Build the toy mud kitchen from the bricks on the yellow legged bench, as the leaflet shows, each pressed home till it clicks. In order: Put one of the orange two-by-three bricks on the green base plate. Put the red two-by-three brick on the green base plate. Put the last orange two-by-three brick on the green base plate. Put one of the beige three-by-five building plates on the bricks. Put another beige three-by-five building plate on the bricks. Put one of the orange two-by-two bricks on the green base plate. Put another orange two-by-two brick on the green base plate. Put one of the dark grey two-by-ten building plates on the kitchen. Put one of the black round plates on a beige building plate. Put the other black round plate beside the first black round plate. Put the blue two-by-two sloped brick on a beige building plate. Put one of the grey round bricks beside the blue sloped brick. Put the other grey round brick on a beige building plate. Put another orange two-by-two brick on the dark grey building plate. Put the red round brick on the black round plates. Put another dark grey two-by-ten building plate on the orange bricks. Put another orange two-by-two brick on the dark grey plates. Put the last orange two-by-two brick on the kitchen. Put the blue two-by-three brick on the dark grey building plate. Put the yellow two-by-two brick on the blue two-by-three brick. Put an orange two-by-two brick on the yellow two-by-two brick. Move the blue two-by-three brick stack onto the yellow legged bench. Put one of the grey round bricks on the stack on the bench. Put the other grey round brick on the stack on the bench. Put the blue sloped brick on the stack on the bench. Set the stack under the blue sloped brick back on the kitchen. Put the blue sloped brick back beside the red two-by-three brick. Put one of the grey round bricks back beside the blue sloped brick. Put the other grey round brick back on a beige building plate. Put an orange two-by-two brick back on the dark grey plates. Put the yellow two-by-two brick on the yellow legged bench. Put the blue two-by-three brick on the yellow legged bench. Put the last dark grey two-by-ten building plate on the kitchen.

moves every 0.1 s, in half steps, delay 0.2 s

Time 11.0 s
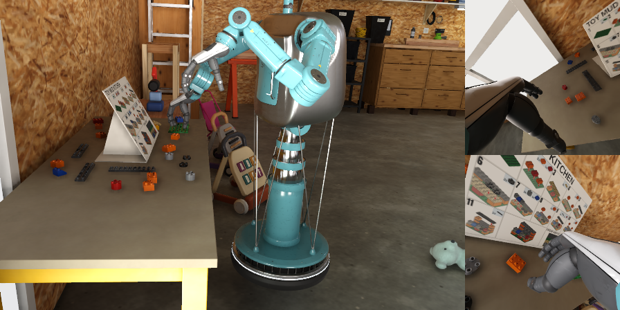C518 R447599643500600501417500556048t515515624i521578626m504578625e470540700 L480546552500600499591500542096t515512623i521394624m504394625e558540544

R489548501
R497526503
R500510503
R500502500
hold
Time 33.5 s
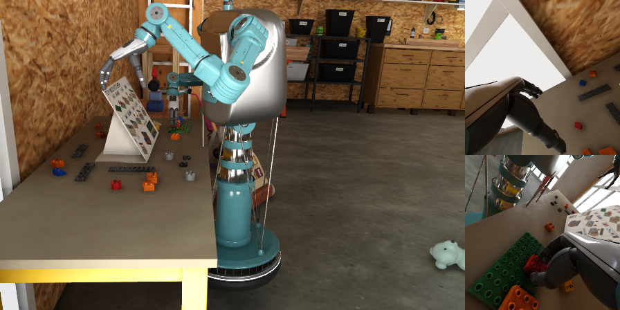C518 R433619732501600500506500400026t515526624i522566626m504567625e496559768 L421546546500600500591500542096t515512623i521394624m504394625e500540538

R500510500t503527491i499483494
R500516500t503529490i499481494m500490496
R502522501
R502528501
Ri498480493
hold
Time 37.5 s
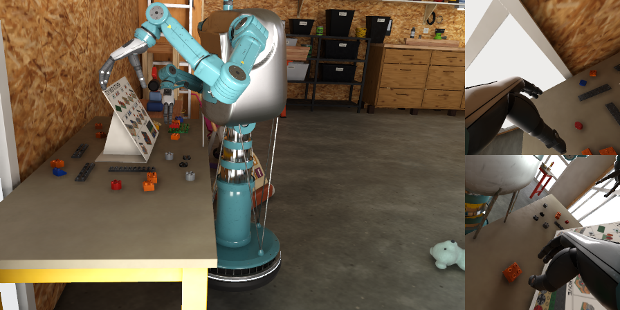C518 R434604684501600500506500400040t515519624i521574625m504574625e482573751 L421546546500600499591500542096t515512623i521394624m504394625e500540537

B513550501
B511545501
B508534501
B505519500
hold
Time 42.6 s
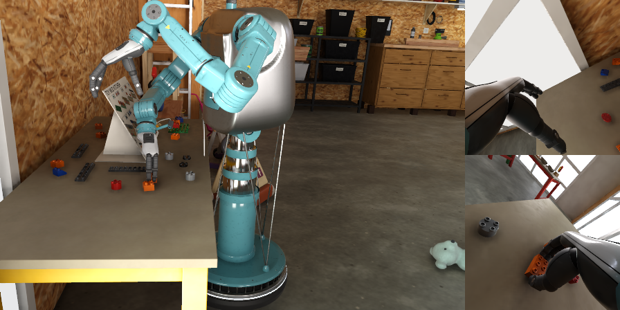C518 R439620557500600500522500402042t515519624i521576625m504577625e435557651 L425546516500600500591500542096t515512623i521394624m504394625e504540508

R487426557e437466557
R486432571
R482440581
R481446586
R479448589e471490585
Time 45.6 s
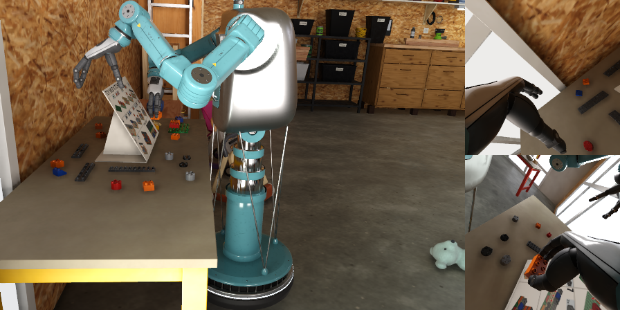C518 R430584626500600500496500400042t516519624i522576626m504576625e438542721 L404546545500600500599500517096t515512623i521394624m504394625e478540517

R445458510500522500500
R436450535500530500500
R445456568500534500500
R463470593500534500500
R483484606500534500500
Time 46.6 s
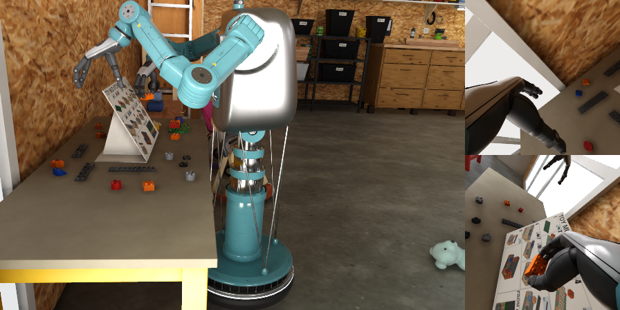C518 R415571659500600499448500415042t516519624i522576626m504576625e450533746 L404546545500600500599500517096t515512623i521394624m504394625e478540517

R505502612500534500500t501524494
R506504613501534498500
R510510610501534498500
R513518609500534500500
R520534601500534500500
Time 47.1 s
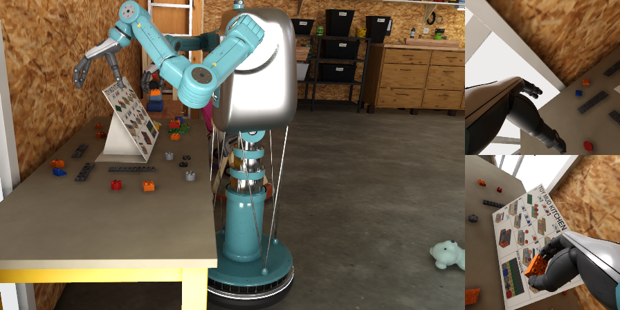C518 R417572689500600500424500435042t515519624i522576626m504576625e472521765 L404546545500600500599500517096t515512623i521394624m504394625e478540517

R529550592503534499500
R538570572503534499500
R543584550500534500500
R547594532500534500500
R543600522500534500500
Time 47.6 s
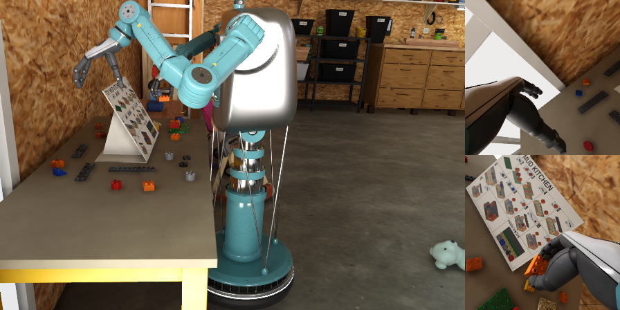C518 R424585712501600500408501462042t515519624i522576626m504576625e490506771 L404546545500600500599500517096t515512623i521394624m504394625e478540517

R534602513500534500500
R525596507500530500500
R514574504500520500500
R506548501502510501500
R500526500502504501500
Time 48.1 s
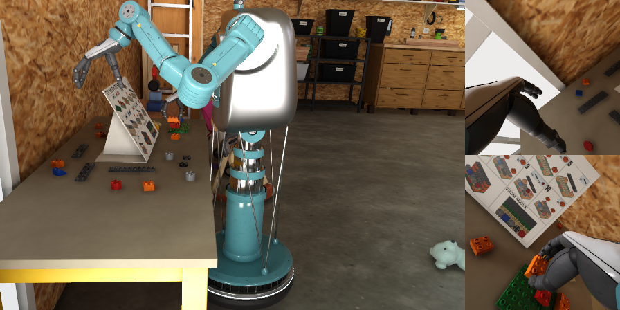C518 R434610717501600499401501489042t515519624i522576626m504576625e488516770 L404546545500600500599500517096t515512623i521394624m504394625e478540517

R500514500500502500500
hold
R500502500
R500502500
hold
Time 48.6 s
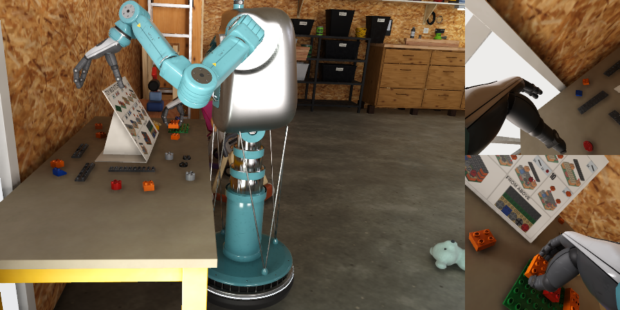C518 R434615717501600499400501492042t515519624i522576626m504576625e486521769 L404546545500600500599500517096t515512623i521394624m504394625e478540517

hold
hold
R498508499500502500500
R498514499501504503500e489510495
R500512500
R498504499
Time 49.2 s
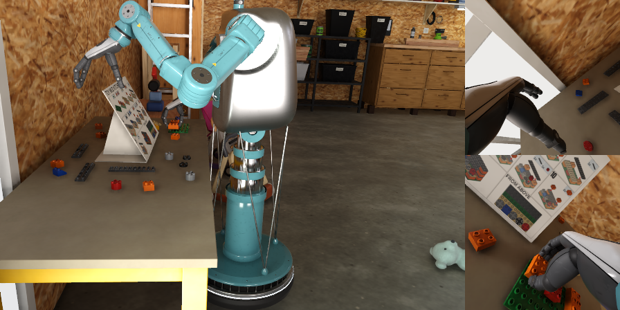C518 R434617717501600499400501493042t515519624i522576626m504576625e486522769 L404546545500600500599500517096t515512623i521394624m504394625e478540517

R501504498
R500504500
R500504500
R500504500
hold
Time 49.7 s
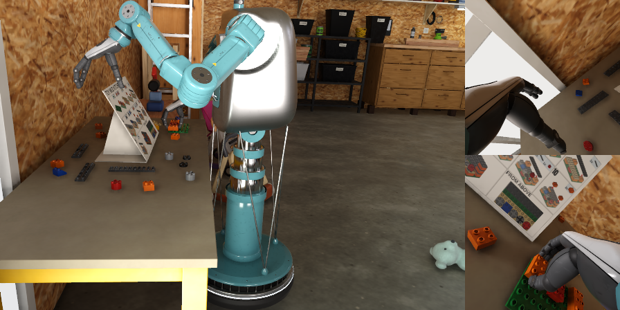C518 R434618717500600500400500494042t515519624i522575626m504576625e484523768 L404546545500600500599500517096t515512623i521394624m504394625e478540517

hold
R500510500t502529492i499481495m500490498
R500516500t503530491i499480495
R502522501
R502526501
R502524501
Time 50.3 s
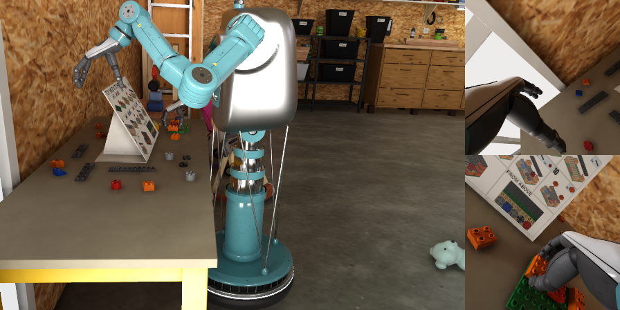C518 R434619717499600500400499494041t515519624i521575625m504575625e484524768 L405546545500600500599500517096t515512623i521394624m504394625e478540517

hold
hold
R502510501t502523495i499486497m501493498
R502502501t501508499i500495499m500497499
R502500501t500499500i500501500m500501500
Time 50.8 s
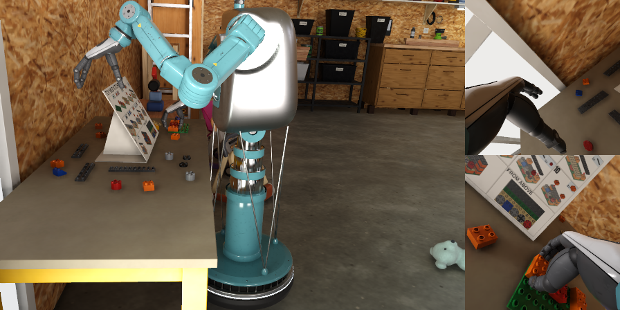C518 R434620717499600500400499494041t514518624i521574625m504575625e484525768 L405546545500600500599500517096t515512623i521394624m504394625e478540517

Rt500499500
R502502501t500498500i500501500m500502500
Rt500498500i500502500m500502500
Rt500495500i500506500m500506500
R500498500i500506500m500504500
R500482500i500504500m500503500
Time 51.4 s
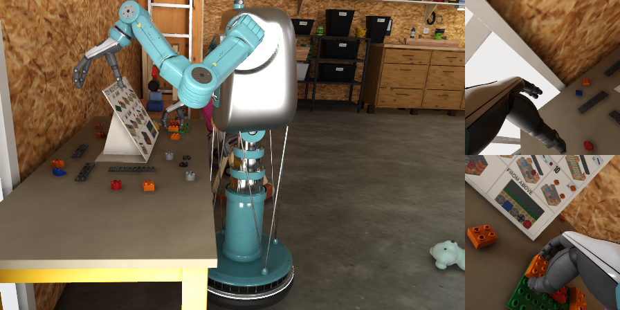C518 R434620717500600500400500494047t514515624i521577625m504578625e484524768 L404546545500600500599500517096t515512623i521394624m504394625e478540517

R500466500t501499500i500501500
R500458500
R498462499
R498476499
hold
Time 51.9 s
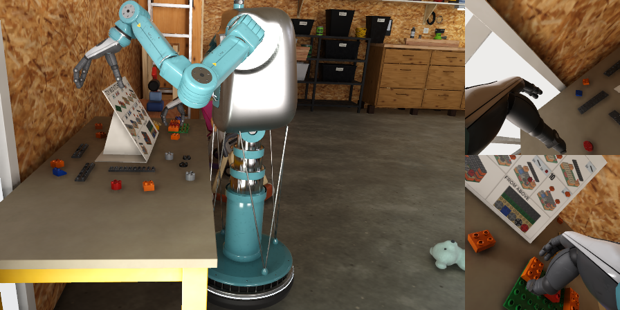C518 R434614717500600500400500494056t515511624i521582625m504582625e486520769 L404546545500600500599500517096t515512623i521394624m504394625e478540517

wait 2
Ri500501501m500499500
Rt500495501i499507501m500490497
Rt500486501i497514501m501471480
Rt500481500i495516499m502465462
Rt500482498i495516497m502474459
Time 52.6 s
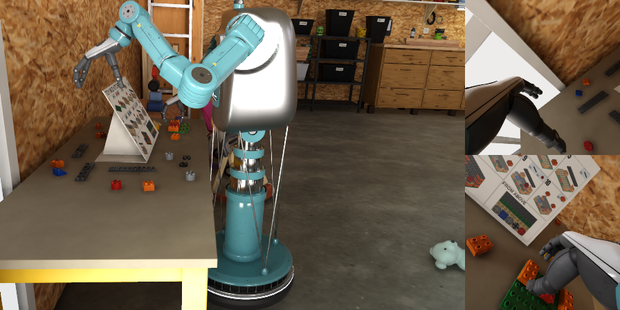C518 R434611717500600500400500494057t515510624i521585626m504579624e486518769 L404546545500600500599500517096t515512623i521394624m504394625e478540517

hold
hold
Rm500499494
Rm500501495
hold
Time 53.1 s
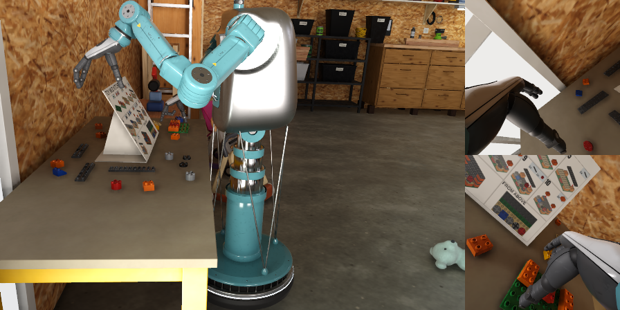C518 R434611717500600500400500494071t515488623i515606624m506543579e486518769 L404546545500600500599500517096t515512623i521394624m504394625e478540517

hold
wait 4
R497500501t500503501i500497501
R482494505500498500500t500511502i500488502
R462488511500494500500t500515501i500483499
R434488521500490500500t500513499i500486496
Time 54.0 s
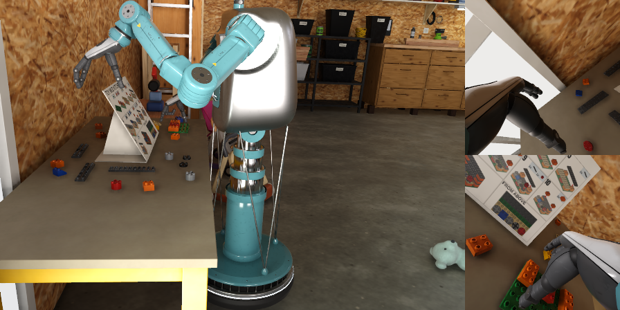C518 R433611717500600500400500494070t515489623i515604624m506544574e486518769 L404546545500600500599500517096t515512623i521394624m504394625e478540517

R413492527500488500500t500509495i500489489
R399496529500486500500t500508490i500495492
R396498532500486500500t500504494i500496493
R394498531500486500500t500503495
R394498531500484500500t500502499i500499500
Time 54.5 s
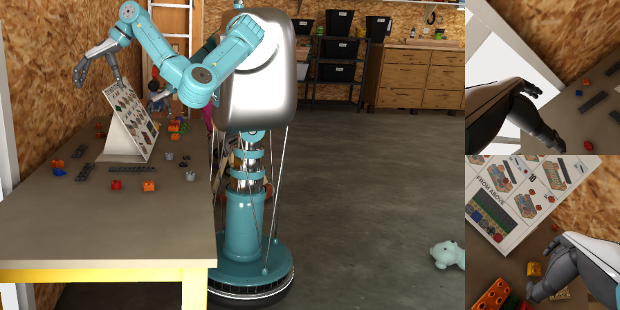C518 R413609723500600500401500484040t515509618i515583615m506544574e482519768 L404546545500600500599500517096t515512623i521394624m504394625e478540517

R396502532500484500500t500506498i500496500m500500499
R397506530500484500500t500501498i500500499m500499500e432512467
R401510530502486501500t500503500i500497499m500500499
R406516528501488503500t500505500i500495499m500500497
R438526520501490503500t500499497i500502499m500500501
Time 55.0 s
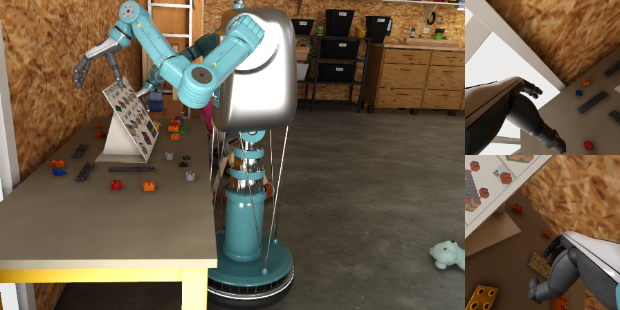C518 R385610731501600499405501470034t515513614i515580613m506543574e468525762 L404546545500600500599500517096t515512623i521394624m504394625e478540517

R469532510i500504500
R491524505500498500500
hold
hold
hold
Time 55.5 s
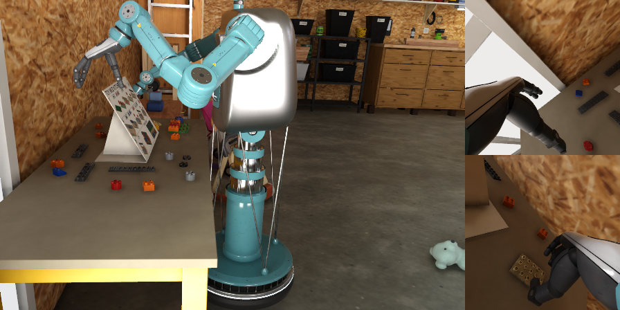C518 R374615735500600499406500465035t515512612i515582613m506543575e457531753 L404546545500600500599500517096t515512623i521394624m504394625e478540517

R501514503
R501528503
R502538501
R502540501
R502534501
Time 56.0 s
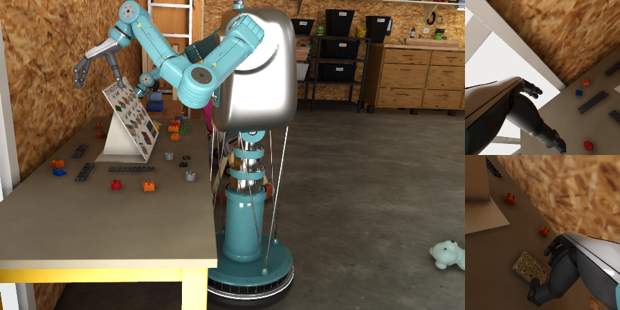C518 R374619735500600499406500465036t515512611i515582613m506543575e457533752 L404546545500600500599500517096t515512623i521394624m504394625e478540517

R502526501
R500516500
R500510500
hold
Rt500503496i500498496
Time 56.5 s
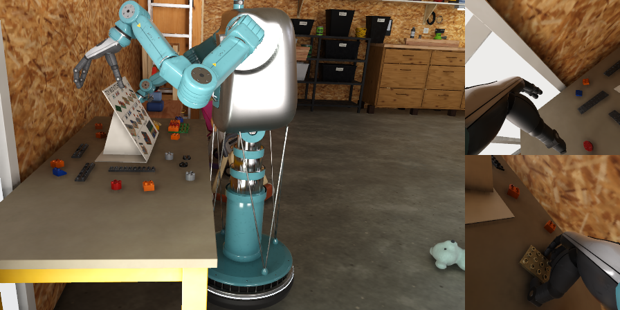C518 R374626735500600499406500465036t515512611i515581613m506543575e456539748 L404546545500600500599500517096t515512623i521394624m504394625e478540517

R500506500t501505495i501496495
R500506500t501505496i501495496
R500502500t501505498i501496498
R500502500t500505499i500496499
R500504500i500499500
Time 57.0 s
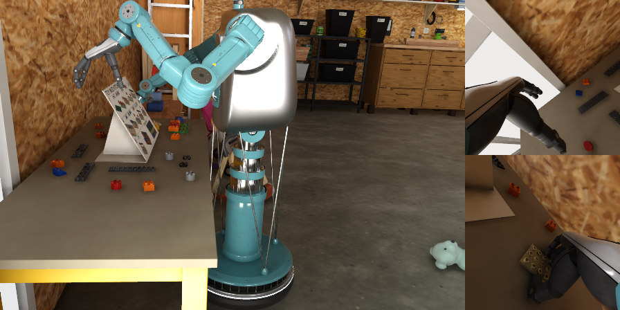C518 R374627735500600500406500465028t516517607i516577608m506543575e456540747 L404546545500600500599500517096t515512623i521394624m504394625e478540517

Rt500502500i500498500m500500499
Rt500503500i500496499m500500497
R500504500
Rm500500497
Rm500500497
hold
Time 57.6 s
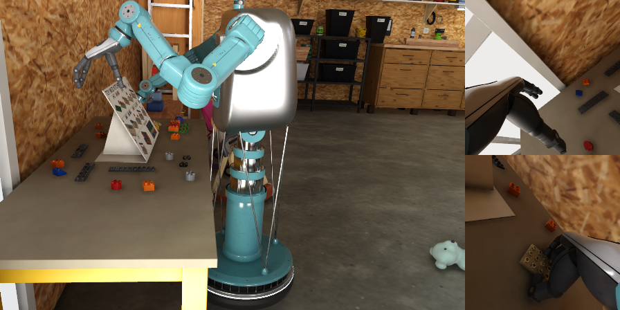C518 R374627735500600499406500465026t516518606i516576607m506543572e455540747 L404546545500600500599500517096t515512623i521394624m504394625e478540517

Rm500500497
R502496501
R502490501
R500484500t501504499m500501498
R501478498t501505499i501495499
R500468500m501501498
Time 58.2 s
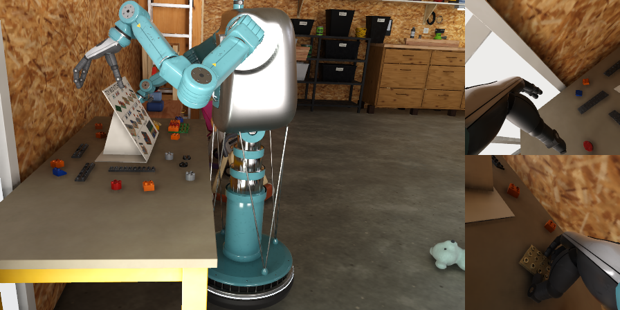C518 R374626735500600499406500465026t516518607i516575607m506544568e456539748 L404546545500600500599500517096t515512623i521394624m504394625e478540517

R500460500t500505499m501500497
R499454502e500464520
R500458500
R500474500
hold
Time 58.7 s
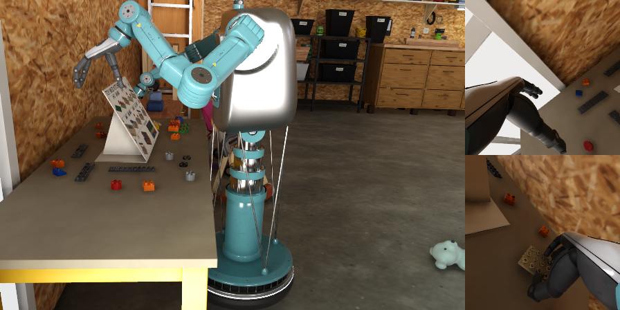C518 R374616735500600500406500465027t517518607i517575608m507544564e457533752 L404546545500600500599500517096t515512623i521394624m504394625e478540517

hold
hold
hold
R499500497e504510500
Re510520498
Re514526498
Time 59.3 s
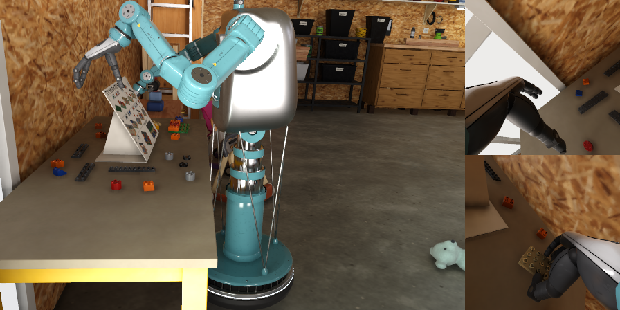C518 R374614735500600500406500465026t517518607i517575608m507544564e457530754 L404546545500600500599500517096t515512623i521394624m504394625e478540517

Re514526498
Re512528497
Re513528495
Re512528492
Re513530491
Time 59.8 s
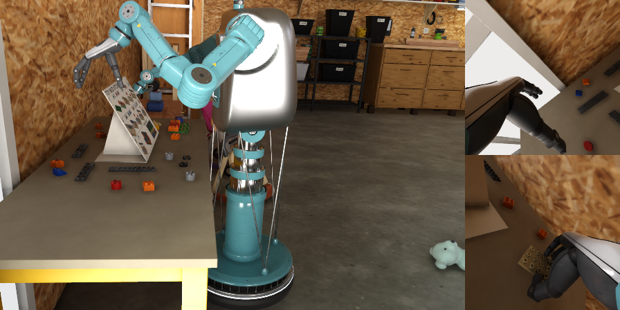C518 R374614735500600499406500465026t517518607i517575608m507544564e460536753 L404546545500600500599500517096t515512623i521394624m504394625e478540517

R499500502502500501500e512530488
Re510532487
Re511532485
hold
hold
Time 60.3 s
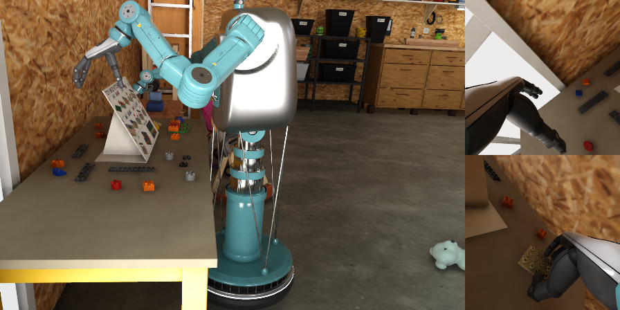C518 R374614735500600500406500465026t517518607i517575608m507544564e464544750 L404546545500600500599500517096t515512623i521394624m504394625e478540517

hold
R518492499498502499500
R537486495498506499500
R567486488496510498500
R586490484495512498500
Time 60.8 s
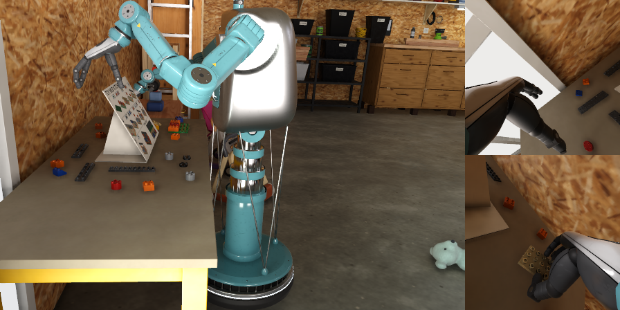C518 R376613735500600500406500466026t517518607i517575608m507544564e466546750 L404546545500600500599500517096t515512623i521394624m504394625e478540517

R600494482495514498500
R605496481494514499500e574458544
R606498480492514499500
R605500481493514497500
R598502483493514497500
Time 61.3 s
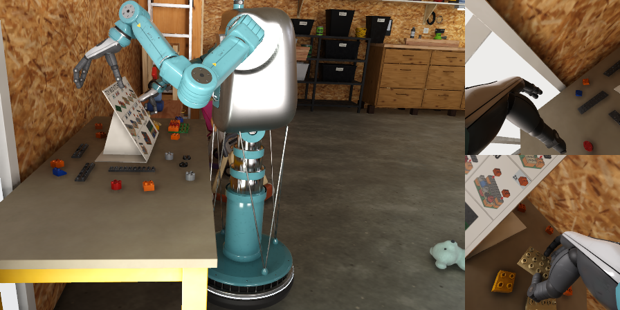C518 R400611730500600496403499477026t517518607i517575608m507544564e484538763 L404546545500600500599500517096t515512623i521394624m504394625e478540517

R591504484495512498500
R584506483495512498500e531458514
R583510482494510499500
R575512485494510499500
R551518494496508498500
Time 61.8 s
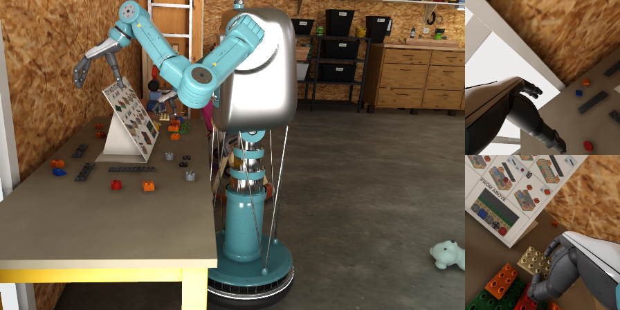C518 R424611725500600490401499488026t517518607i517575608m507544564e496525769 L404546545500600500599500517096t515512623i521394624m504394625e478540517

R524522500
R507520499
R503512499
R503506499
R502504501
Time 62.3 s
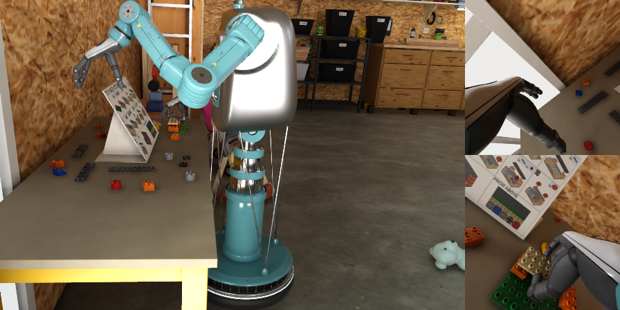C518 R433616724500599488400499493026t517518607i517575608m507544564e505527769 L404546545500600500599500517096t515512623i521394624m504394625e478540517

hold
hold
R501500498498500499500
R501504498495500498500
R500506500490500498500
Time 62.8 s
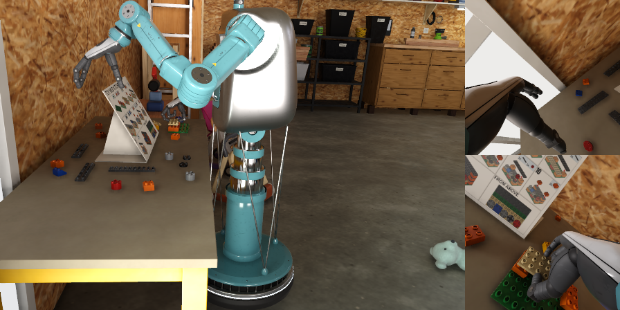C518 R434616724500599488400499492026t517518607i517575608m507544564e505527769 L404546545500600500599500517096t515512623i521394624m504394625e478540517

R500506500489500500500
R502506501491500500500
hold
R500502500498500499500
R501502498498500499500
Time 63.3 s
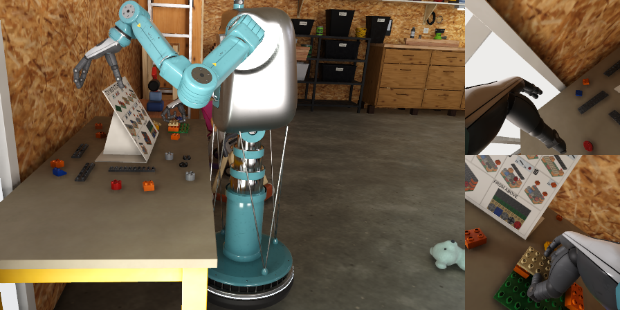C518 R434618723501598481400500492026t517518607i517575608m507544564e504527769 L404546545500600500599500517096t515512623i521394624m504394625e478540517

hold
R500500500
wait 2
R498502499
R497504501
hold
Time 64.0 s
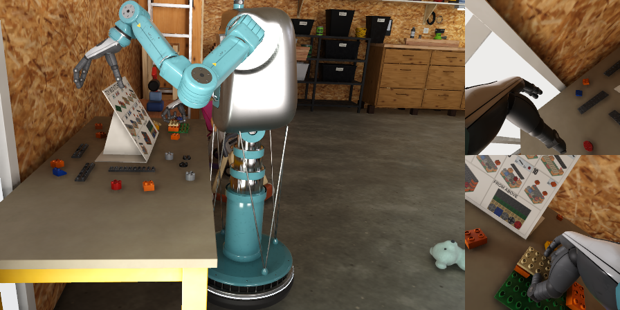C518 R434618723501598480400500492026t517518607i517575608m507544564e504527769 L404546545500600500599500517096t515512623i521394624m504394625e478540517

Rt499506498m500501499
R500502500
R500504500
R500506500
R500506500
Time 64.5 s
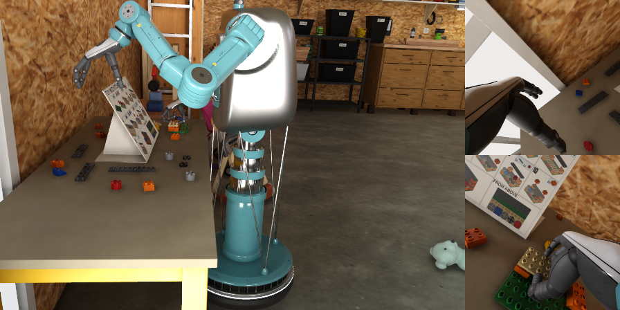C518 R433619723501598480400500492026t516519606i517576608m507545563e504527769 L404546545500600500599500517096t515512623i521394624m504394625e478540517

hold
hold
R502504501500502500500
R504504502500504500500
hold
R504506500
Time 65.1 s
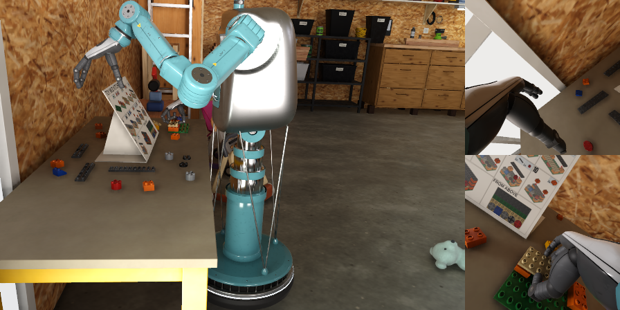C518 R433619723501598480400499493027t516519606i517576607m507545563e505528768 L404546545500600500599500517096t515512623i521394624m504394625e478540517

hold
hold
R504504500501502498500
R506504501
hold
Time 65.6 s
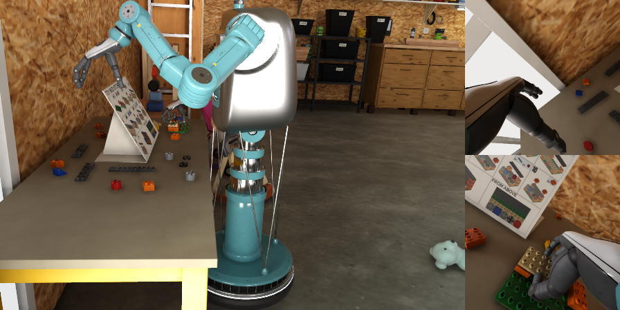C518 R434619723500598480400499494026t516520606i517577608m507545563e506529768 L404546545500600500599500517096t515512623i521394624m504394625e478540517

hold
hold
R502502501
R502498501
R502494501
